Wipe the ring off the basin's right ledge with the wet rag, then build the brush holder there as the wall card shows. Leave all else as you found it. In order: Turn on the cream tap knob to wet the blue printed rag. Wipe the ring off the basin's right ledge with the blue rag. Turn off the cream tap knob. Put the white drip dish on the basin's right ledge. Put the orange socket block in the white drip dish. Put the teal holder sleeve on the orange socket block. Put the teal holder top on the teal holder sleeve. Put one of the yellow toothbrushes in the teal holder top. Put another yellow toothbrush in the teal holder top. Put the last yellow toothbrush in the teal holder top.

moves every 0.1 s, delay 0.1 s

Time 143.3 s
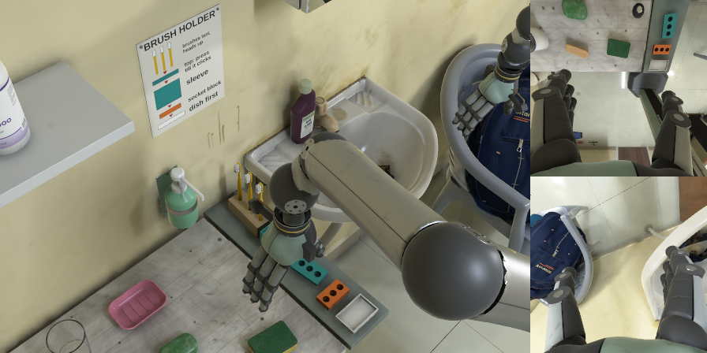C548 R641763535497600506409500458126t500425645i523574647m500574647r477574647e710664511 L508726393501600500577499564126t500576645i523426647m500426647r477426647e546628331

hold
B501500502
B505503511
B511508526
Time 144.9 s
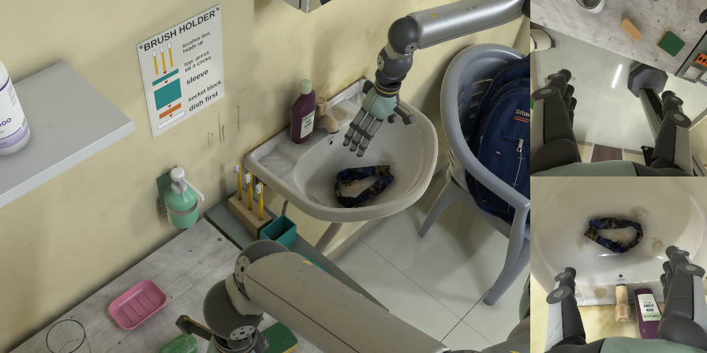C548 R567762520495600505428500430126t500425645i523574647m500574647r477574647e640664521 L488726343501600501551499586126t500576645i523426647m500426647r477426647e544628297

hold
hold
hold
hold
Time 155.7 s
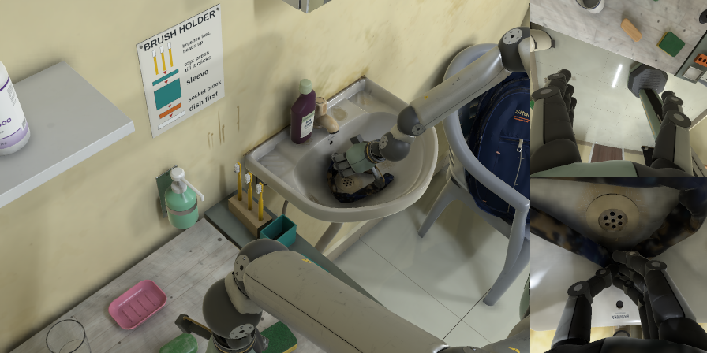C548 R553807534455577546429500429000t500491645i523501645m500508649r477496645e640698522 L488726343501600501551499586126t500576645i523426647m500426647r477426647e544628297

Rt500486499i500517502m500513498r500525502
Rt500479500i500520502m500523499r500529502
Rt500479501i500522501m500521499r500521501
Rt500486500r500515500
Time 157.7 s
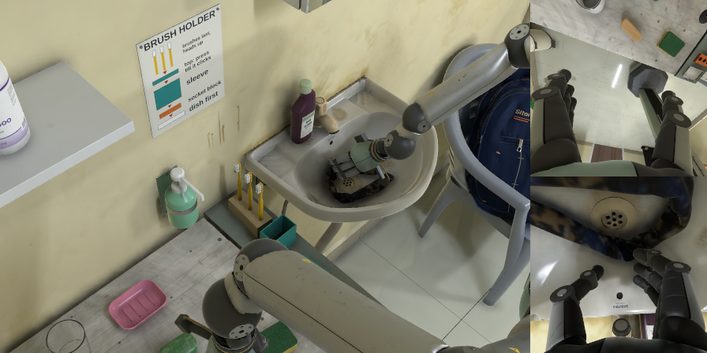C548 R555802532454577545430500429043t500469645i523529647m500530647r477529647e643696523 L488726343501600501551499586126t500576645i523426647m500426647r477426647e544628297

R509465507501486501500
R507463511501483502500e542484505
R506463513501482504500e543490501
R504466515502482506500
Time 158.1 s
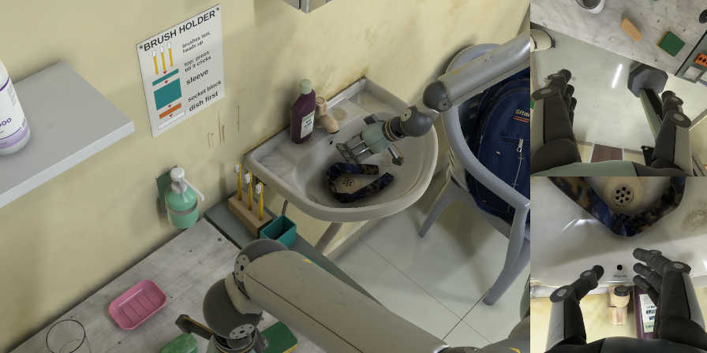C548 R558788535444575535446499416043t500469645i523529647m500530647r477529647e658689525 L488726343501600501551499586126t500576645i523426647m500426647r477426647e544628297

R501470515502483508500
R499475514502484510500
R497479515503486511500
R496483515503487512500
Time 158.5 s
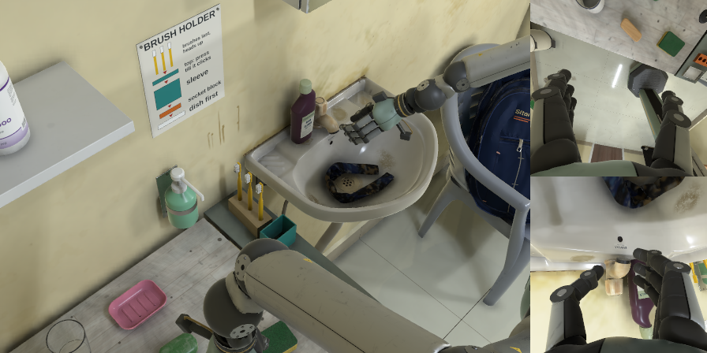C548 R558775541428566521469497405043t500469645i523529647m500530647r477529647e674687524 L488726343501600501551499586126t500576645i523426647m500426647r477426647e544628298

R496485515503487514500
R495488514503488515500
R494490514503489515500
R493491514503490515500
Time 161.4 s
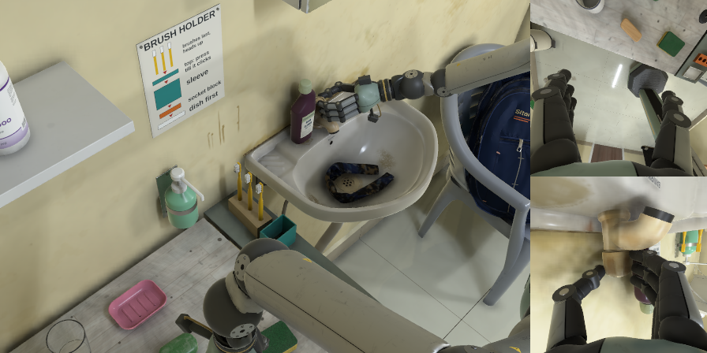C548 R539768553405531502498500400037t500472645i523523647m500526647r477523647e661697524 L488726343501600501551499586126t500576645i523426647m500426647r477426647e544628297

Ri500499500r500495500
Ri500500499r500495500
Rm500501501r500495500
Rr500495500
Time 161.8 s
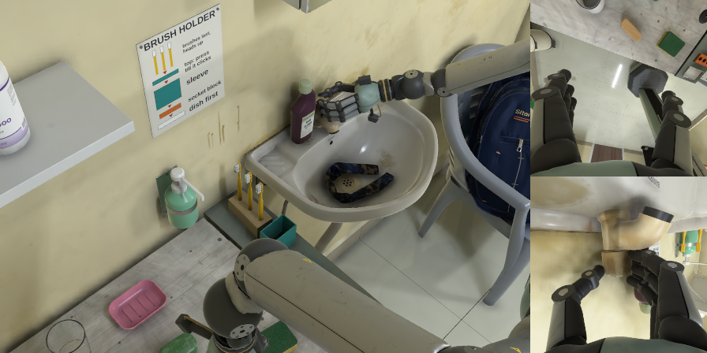C548 R539768553405531502498500400039t500470645i523523647m500527646r477518647e661697524 L488726343501600501551499586126t500576645i523426647m500426647r477426647e544628297

Rr500495500
Rr500495500
Rr500495500
Rr500495500
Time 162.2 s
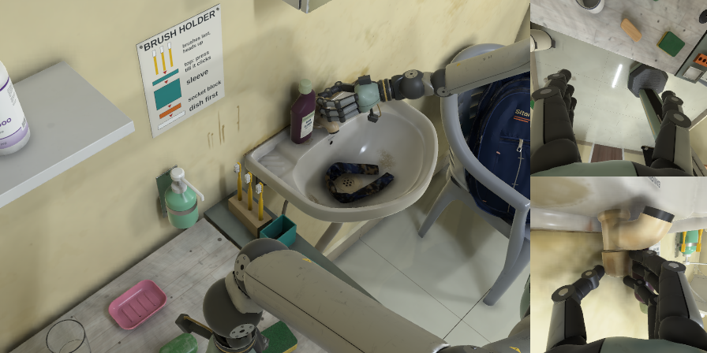C548 R539768553405531502498500400040t500470645i523523647m500528647r477512647e661697524 L488726343501600501551499586126t500576645i523426647m500426647r477426647e544628297

Rr500495500
Rr500494500
Rt500505499i500497499m500497499r500498499
Rt500516496i500492498m500491498r500494497
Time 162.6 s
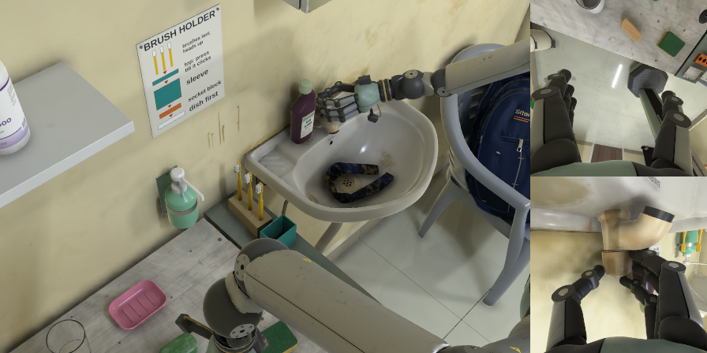C548 R539768553405531502498500400040t500470645i523523647m500528647r477506647e661697524 L488726343501600501551499586126t500576645i523426647m500426647r477426647e544628297

Rt500524491i500487496m500487496r500491494
hold
Rt500523491i500486496m500486496r500494497
Rt500523491i500485495m500485496r500497499
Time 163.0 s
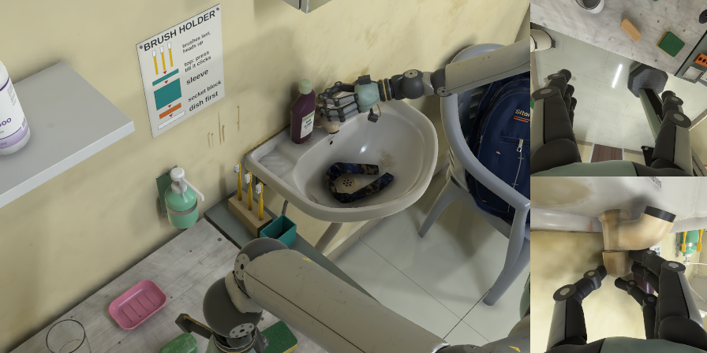C548 R539768553405531502498499400034t500474644i523523646m500526646r477498642e661697524 L488726343501600501551499586126t500576645i523426647m500426647r477426647e544628297

Rt500524491i500483495m500484496r500497500
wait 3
R500499498501499500500
R498499498502496500500
R497499499502493500500
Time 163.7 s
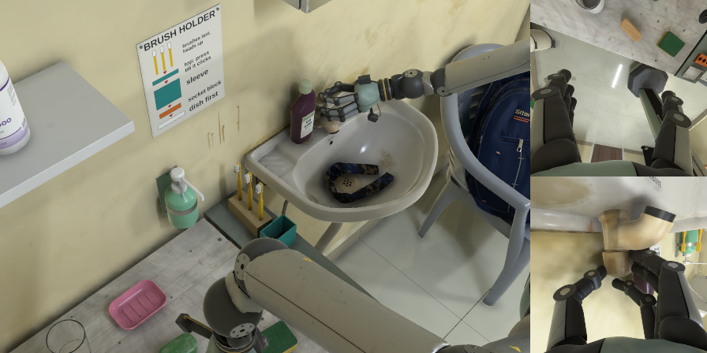C548 R539768553405531501499499400034t500475644i523522647m500526646r477495641e661697524 L488726343501600501551499586126t500576645i523426647m500426647r477426647e544628297

R496499499501492501500
R495499498501492501500
R494499498501492500500
R493498497501492500500t500522492i500480493m500483495
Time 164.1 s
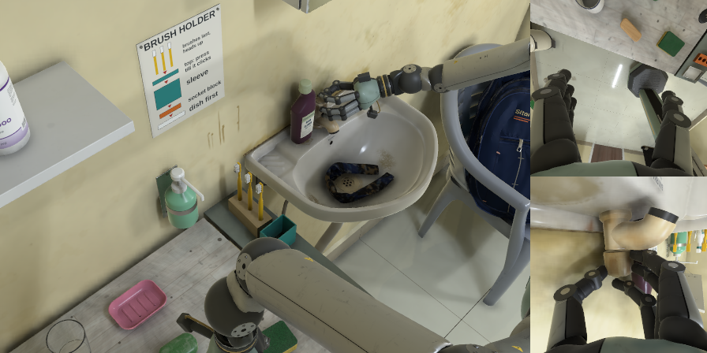C548 R539768554405531492508500400033t500476644i523524647m500527647r477495641e658698524 L488726344501600501551499586126t500576645i523426647m500426647r477426647e544628298

R493498496501491500500
R492498496501491500500
R492498496501491501500
R492498495502491501500t500519493i500478492m500482494
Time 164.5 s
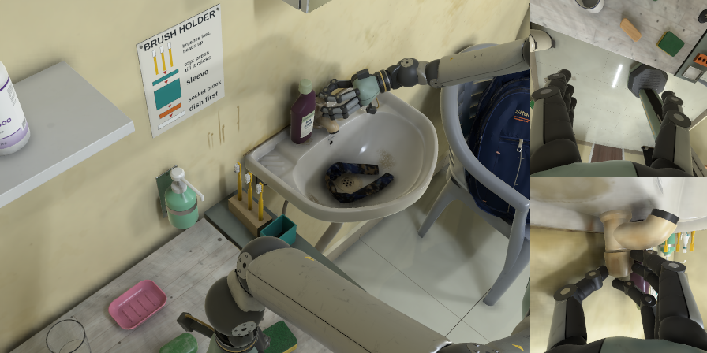C548 R539768554407531482519499402032t500478643i523525648m500527647r477495641e655700524 L488726344501600500551499586126t500576645i523426647m500426647r477426647e544628298

R492498495502491500500
R492498494501490500500
R492498494501490501500
R492498494502490501500
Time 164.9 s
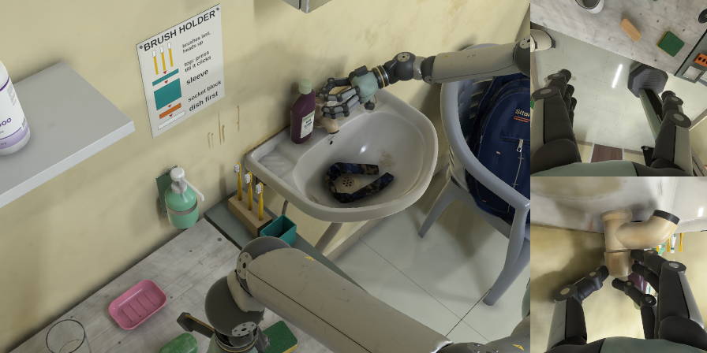C548 R539768555409531472529499404032t500478643i523525648m500527647r477495641e650703522 L488726344500600500551499586126t500576645i523426647m500426647r477426647e544628298

R492498494502490501500t500521492i500482494m500484495
R491498494501491500500
R490498494501493500500
hold
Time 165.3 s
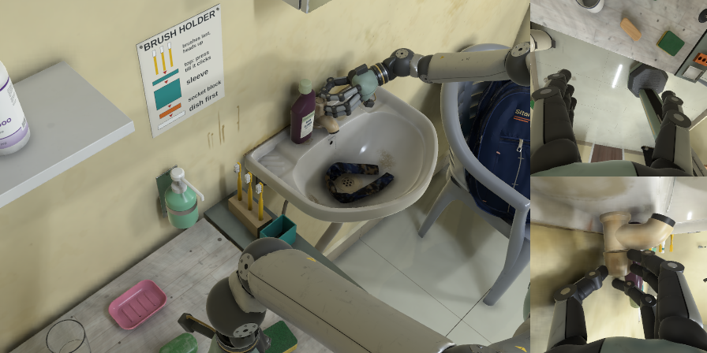C548 R540768555411531465536500407030t500477644i523520646m500524646r477495641e646707521 L489726343500600501551499586126t500576645i523426647m500426647r477426647e544628298

hold
hold
hold
hold
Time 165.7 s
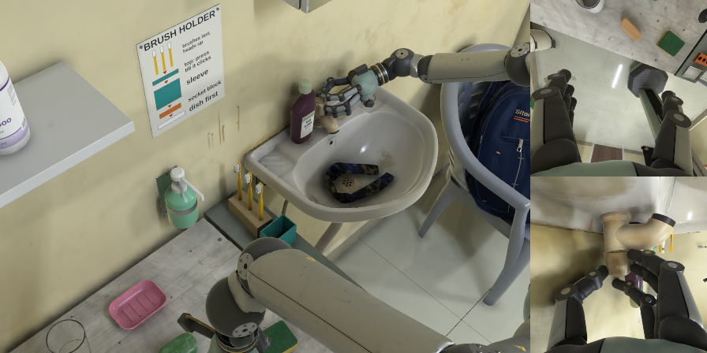C548 R540768555411531465536500407030t500477644i523521646m500525646r477495641e646708521 L489726343500600501551499586126t500576645i523426647m500426647r477426647e544628298

hold
hold
hold
hold
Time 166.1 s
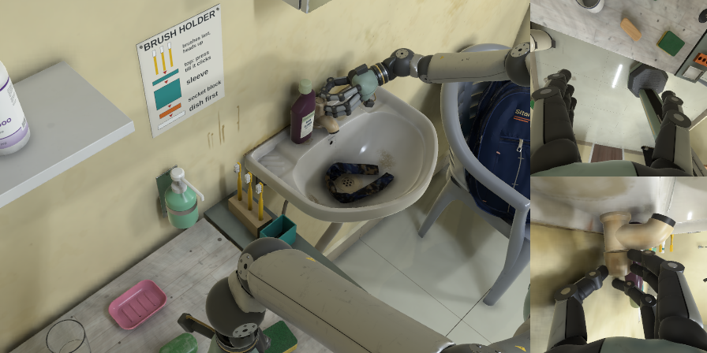C548 R540768555411531466536500407030t500477644i523521646m500525646r477495641e646708521 L489726343500600501551499586126t500576645i523426647m500426647r477426647e544628298

hold
hold
hold
hold
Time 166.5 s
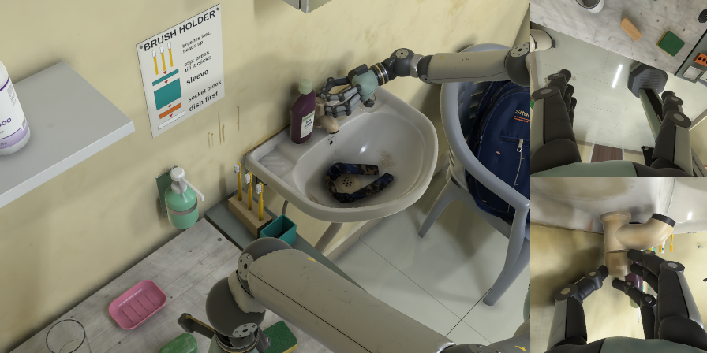C548 R540768555411531466536500407030t500477644i523521646m500525646r477495641e646708521 L489726343500600501551499586126t500576645i523426647m500426647r477426647e544628298

hold
hold
hold
hold
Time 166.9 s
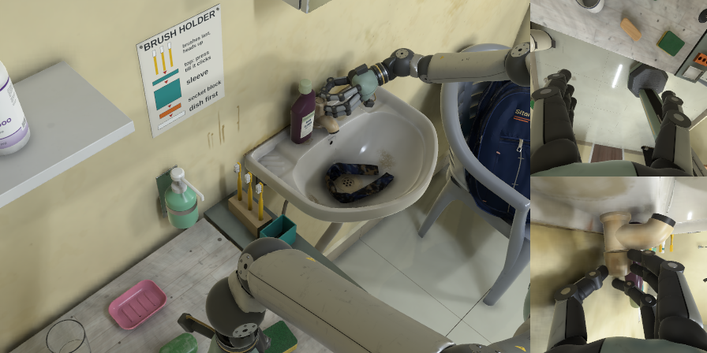C548 R540768555411531466536500407030t500477644i523521646m500525646r477495641e646708521 L489726343500600501551499586126t500576645i523426647m500426647r477426647e544628298

hold
hold
hold
hold
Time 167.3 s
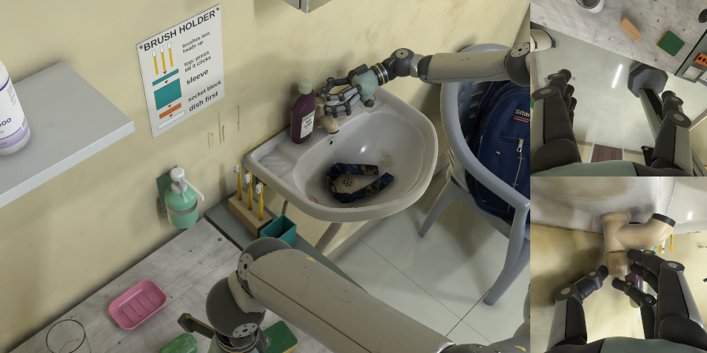C548 R540768555411531466536500407030t500477644i523521646m500525646r477495641e646708521 L489726343500600501551499586126t500576645i523426647m500426647r477426647e544628298

hold
hold
hold
hold
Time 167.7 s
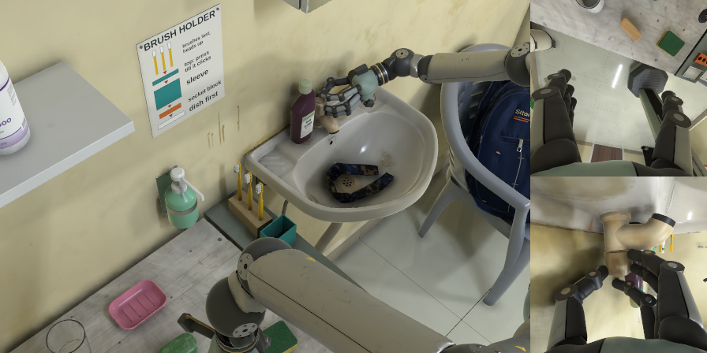C548 R540768555411531466536500407030t500477644i523521646m500525646r477495641e646708521 L489726343500600501551499586126t500576645i523426647m500426647r477426647e544628298

hold
hold
hold
hold
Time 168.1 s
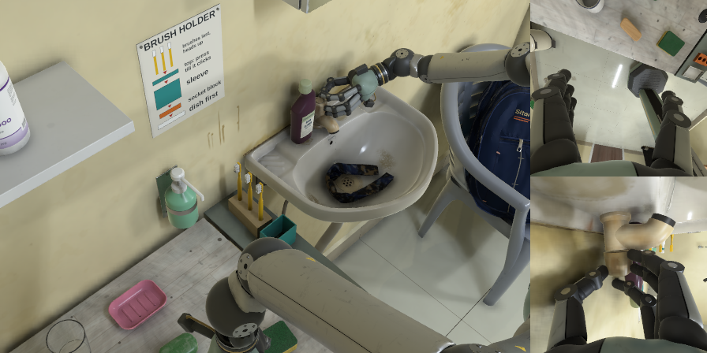C548 R540768555411531466536500407030t500477644i523521646m500525646r477495641e646708521 L489726343500600501551499586126t500576645i523426647m500426647r477426647e544628298

hold
hold
hold
hold
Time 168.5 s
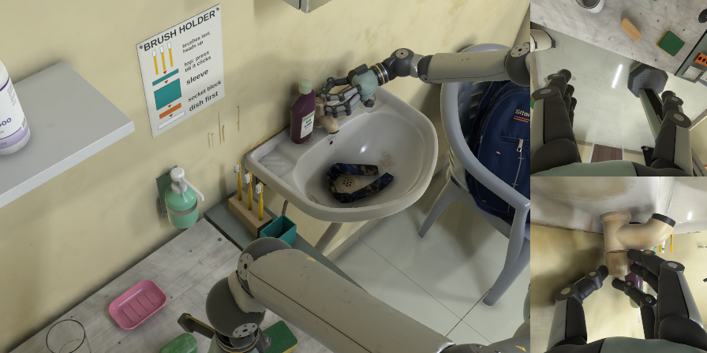C548 R540768555411531466536500407030t500477644i523521646m500525646r477495641e646708521 L489726343500600501551499586126t500576645i523426647m500426647r477426647e544628298

hold
hold
hold
hold
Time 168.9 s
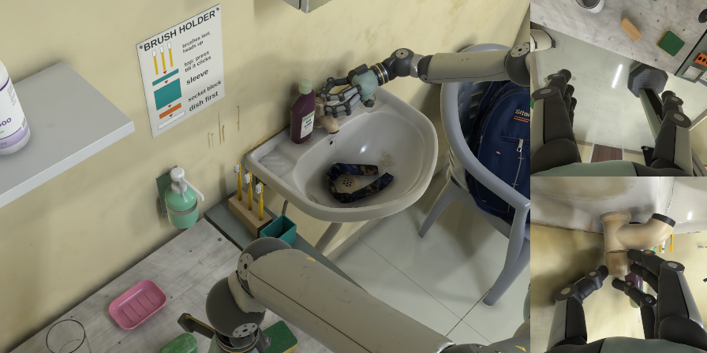C548 R540768555411531466536500407030t500477644i523521646m500525646r477495641e646708521 L489726343500600501551499586126t500576645i523426647m500426647r477426647e544628298

hold
hold
hold
hold
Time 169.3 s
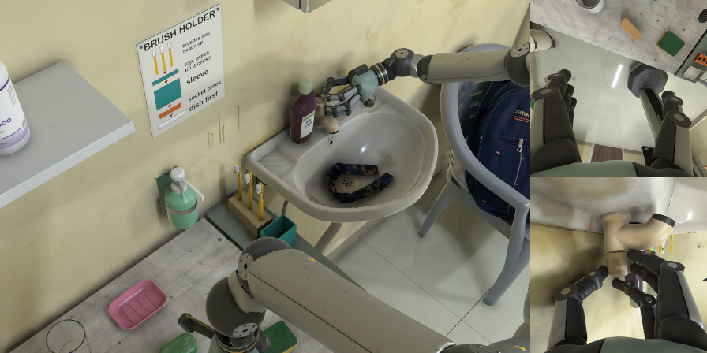C548 R540768555411531466536500407030t500477644i523521646m500525646r477495641e646708521 L489726343500600501551499586126t500576645i523426647m500426647r477426647e544628298

hold
hold
hold
hold
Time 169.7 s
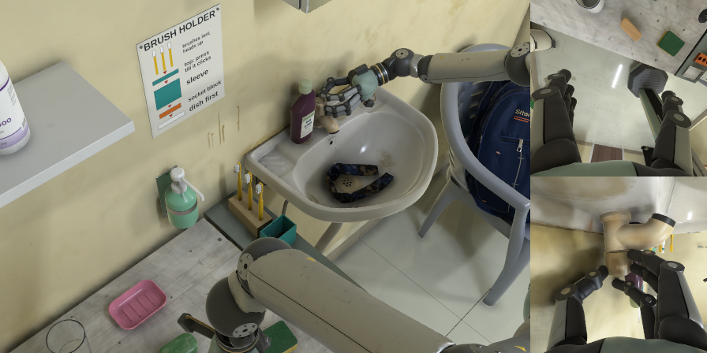C548 R540768555411531466536500407030t500477644i523521646m500525646r477495641e646708521 L489726343500600501551499586126t500576645i523426647m500426647r477426647e544628298

hold
hold
hold
hold
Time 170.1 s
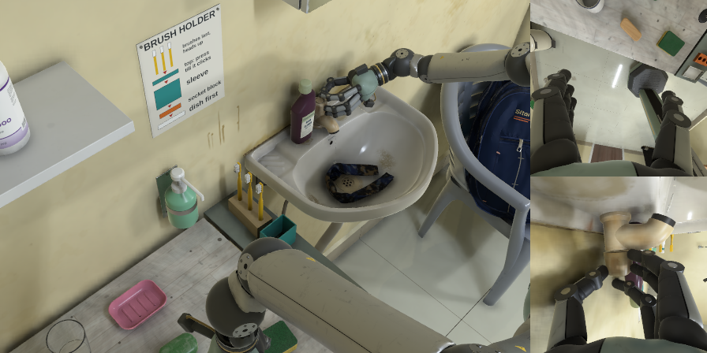C548 R540768555411531466536500407030t500477644i523521646m500525646r477495641e646708521 L489726343500600501551499586126t500576645i523426647m500426647r477426647e544628298

hold
hold
hold
hold
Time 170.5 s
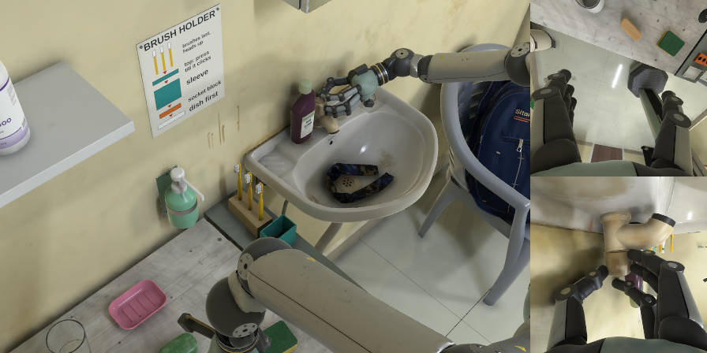C548 R540768555411531466536500407030t500477644i523521646m500525646r477495641e646708521 L489726343500600501551499586126t500576645i523426647m500426647r477426647e544628298

hold
hold
hold
hold
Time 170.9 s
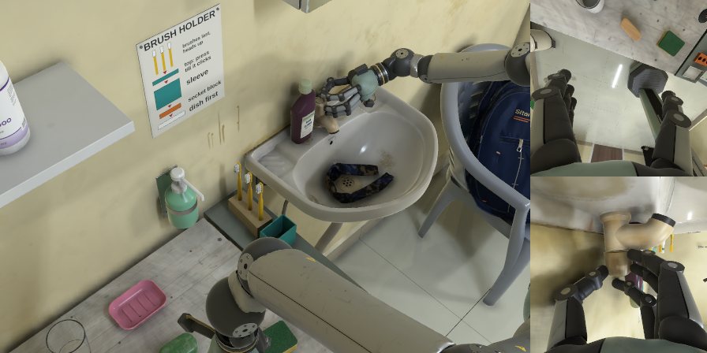C548 R540768555411531466536500407030t500477644i523521646m500525646r477495641e646708521 L489726343500600501551499586126t500576645i523426647m500426647r477426647e544628298

hold
hold
hold
hold
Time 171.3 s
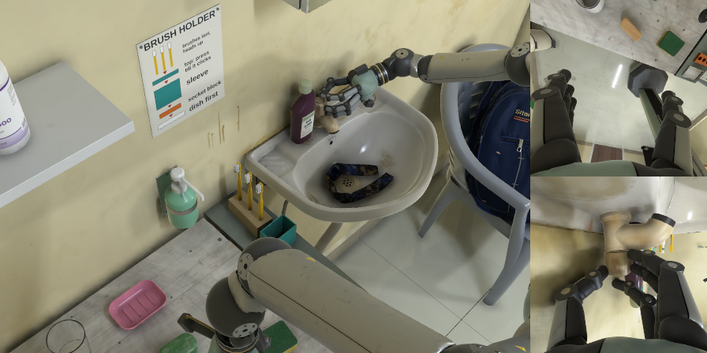C548 R540768555411531466536500407030t500477644i523521646m500525646r477495641e646708521 L489726343500600501551499586126t500576645i523426647m500426647r477426647e544628298

hold
hold
hold
hold
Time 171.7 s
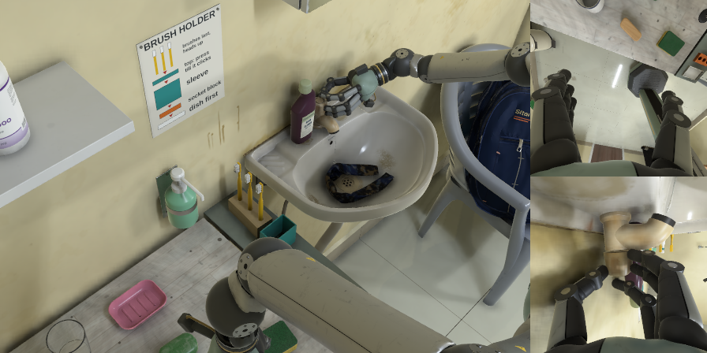C548 R540768555411531466536500407030t500477644i523521646m500525646r477495641e646708521 L489726343500600501551499586126t500576645i523426647m500426647r477426647e544628298

hold
hold
hold
hold
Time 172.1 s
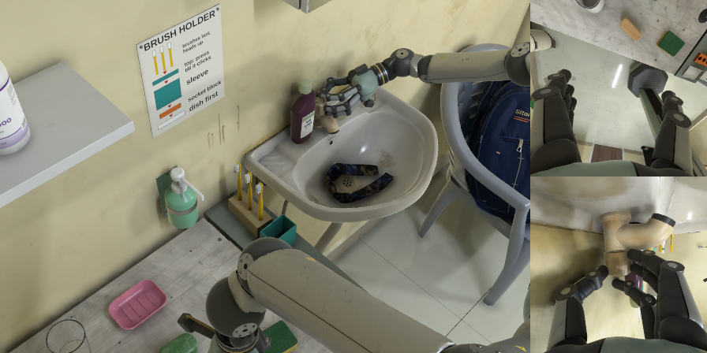C548 R540768555411531466536500407030t500477644i523521646m500525646r477495641e646708521 L489726343500600501551499586126t500576645i523426647m500426647r477426647e544628298

hold
hold
hold
hold
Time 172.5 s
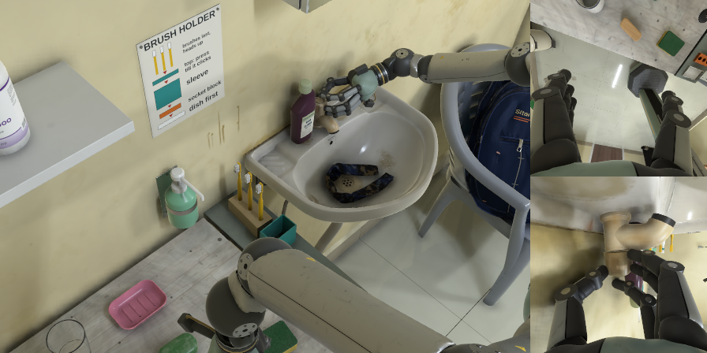C548 R540768555411531466536500407030t500477644i523521646m500525646r477495641e646708521 L489726343500600501551499586126t500576645i523426647m500426647r477426647e544628298

hold
hold
hold
hold
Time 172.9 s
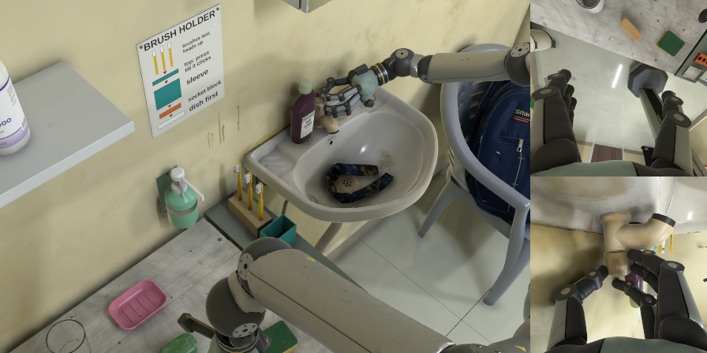C548 R540768555411531466536500407030t500477644i523521646m500525646r477495641e646708521 L489726343500600501551499586126t500576645i523426647m500426647r477426647e544628298

hold
hold
hold
hold
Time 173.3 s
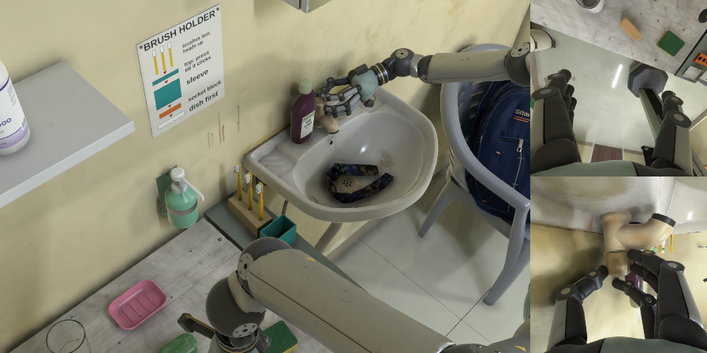C548 R540768555411531466536500407030t500477644i523521646m500525646r477495641e646708521 L489726343500600501551499586126t500576645i523426647m500426647r477426647e544628298

hold
hold
hold
hold
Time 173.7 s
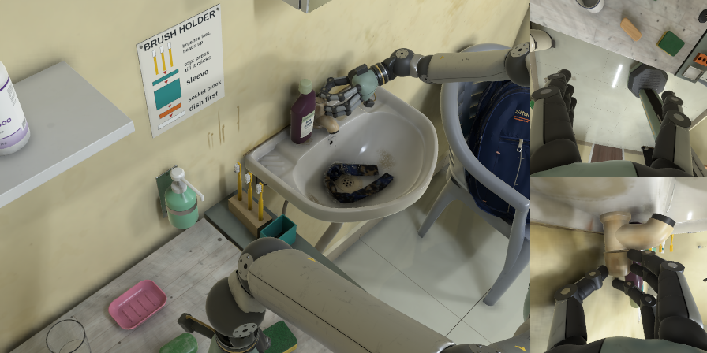C548 R540768555411531466536500407030t500477644i523521646m500525646r477495641e646708521 L489726343500600501551499586126t500576645i523426647m500426647r477426647e544628298

hold
hold
hold
hold
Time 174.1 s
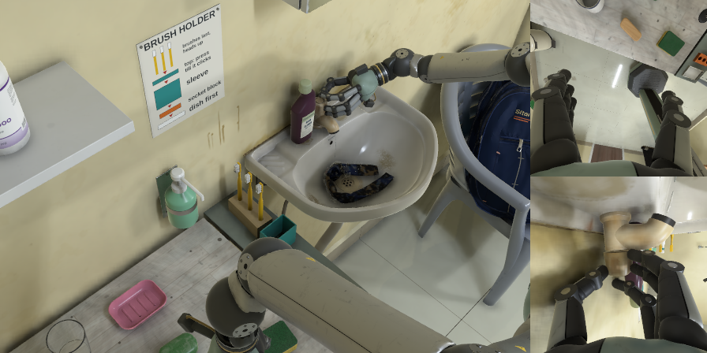C548 R540768555411531466536500407030t500477644i523521646m500525646r477495641e646708521 L489726343500600501551499586126t500576645i523426647m500426647r477426647e544628298

hold
hold
hold
hold
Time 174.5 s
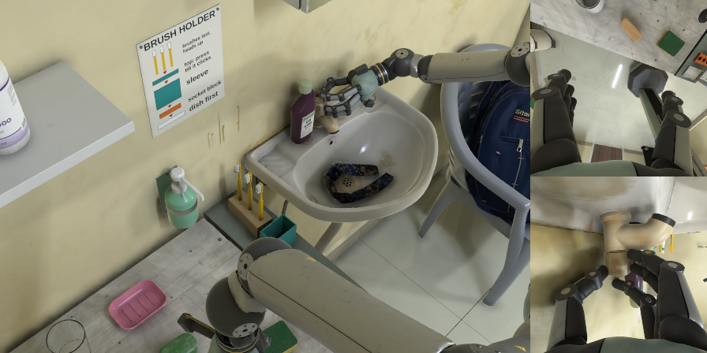C548 R540768555411531466536500407030t500477644i523521646m500525646r477495641e646708521 L489726343500600501551499586126t500576645i523426647m500426647r477426647e544628298

hold
hold
hold
hold
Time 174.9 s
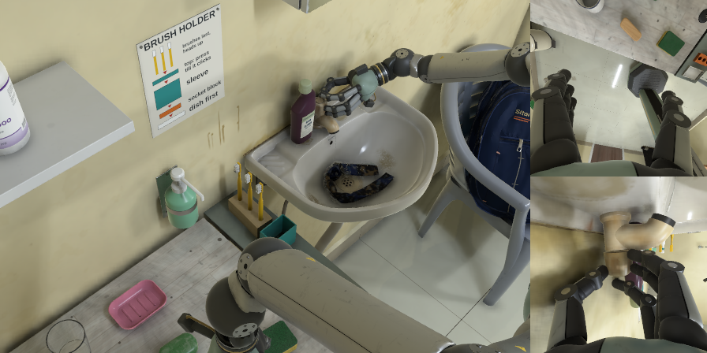C548 R540768555411531466536500407030t500477644i523521646m500525646r477495641e646708521 L489726343500600501551499586126t500576645i523426647m500426647r477426647e544628298

hold
hold
hold
hold
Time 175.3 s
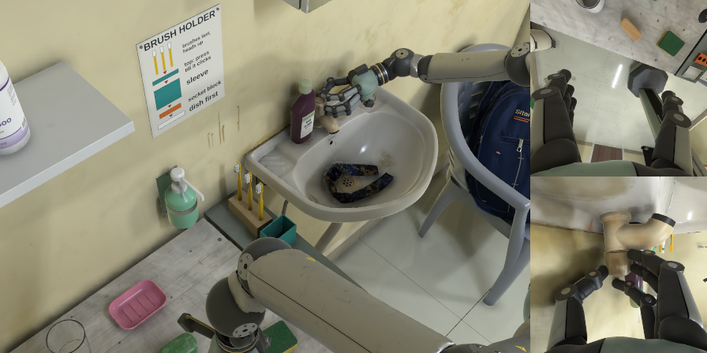C548 R540768555411531466536500407030t500477644i523521646m500525646r477495641e646708521 L489726343500600501551499586126t500576645i523426647m500426647r477426647e544628298

hold
hold
hold
hold
